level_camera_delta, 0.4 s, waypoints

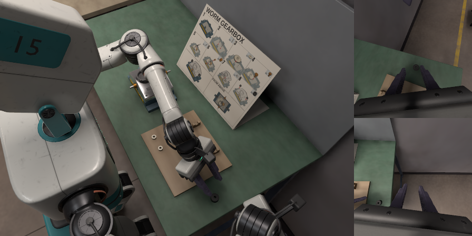R 249 770 151, 43 89 16, 35 0 -94, 40. L 99 860 299, 40 88 -26, -58 3 -81, 51. Base. Camera 936, -2 84 54, 100 2 0

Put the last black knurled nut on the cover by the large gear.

R500500500500499501500 L509539481496488500500 B500500500
